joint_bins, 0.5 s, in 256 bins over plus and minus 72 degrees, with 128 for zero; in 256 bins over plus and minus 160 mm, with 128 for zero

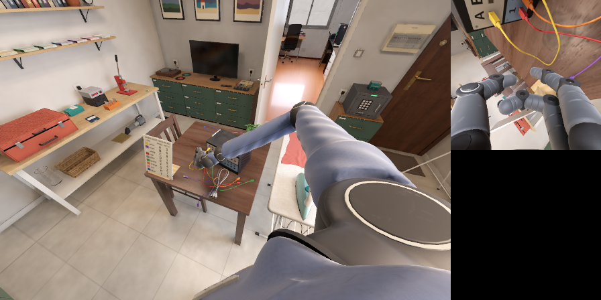R joints 71 50 -113 101 -2 -49 -48, 886 -294 918, 79 -1 -61, -55 45 -71, 3, tips 0 -29 169, 15 17 178, -15 -25 119. Torso joints 911. Base. Camera 127 -53 1732, 61 -39 -69, -54 -84 0

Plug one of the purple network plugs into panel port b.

140 125 111 127 132 137 82 5 128 128 128 128 128 128 128 128 128 128 128 128 128
